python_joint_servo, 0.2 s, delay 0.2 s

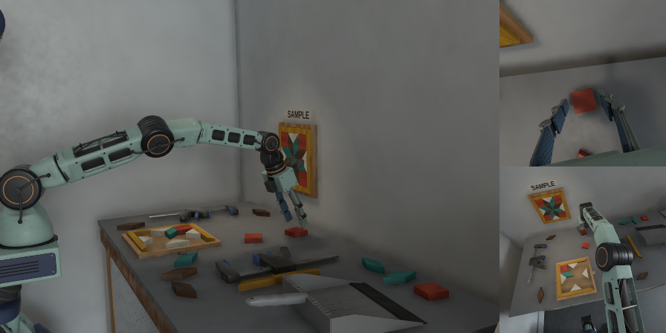R joints 12 67 29 39 -24 54 -4, 829 -8 58, 39 8 -91, 16 -99 -2, 67. Torso joints 306. Base. Camera 12 -1453 472, 41 90 -14, 91 -42 -3
arm.servo_j([0.204, 1.176, 0.498, 0.675, -0.415, 0.951, -0.071])
arm.gripper.move(0.067)
torso.move(0.306)
base.move(0.000, 0.000, 0.000)

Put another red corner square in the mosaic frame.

arm.servo_j([0.200, 1.175, 0.489, 0.686, -0.422, 0.922, -0.056])
